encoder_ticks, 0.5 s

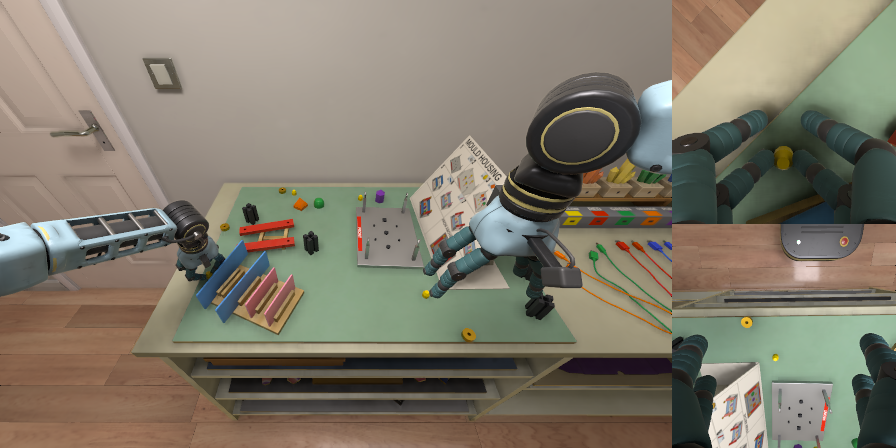R joints -23 130 43 126 127 -80 -35, 358 -201 301, 0 0 -100, 0 100 0, 112, tips 19 -66 131, 19 66 131, -19 66 131, -19 -66 131. L joints 92 47 -119 80 -104 60 -5, 574 356 42, 22 22 -95, 70 -71 -1, 24, tips 19 20 131, 19 -20 131, -19 -15 132, -19 15 132. Torso joints 705. Base. Head 0 43. Camera 137 1 611, 73 1 -68, 1 -100 0
1792,3522,2535,3480,3496,1143,1645,112,19,-66,131,19,66,131,-19,66,131,-19,-66,131,3095,2587,694,2956,870,2734,1989,24,19,20,131,19,-20,131,-19,-15,132,-19,15,132,705,0,0,2048,2053,2534

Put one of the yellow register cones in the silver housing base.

1791,3523,2535,3479,3496,1143,1645,112,19,-66,131,19,66,131,-19,66,131,-19,-66,131,3219,2643,745,3031,916,2878,1944,24,19,20,131,19,-20,131,-19,-7,129,-19,6,129,705,0,0,2048,2053,2534
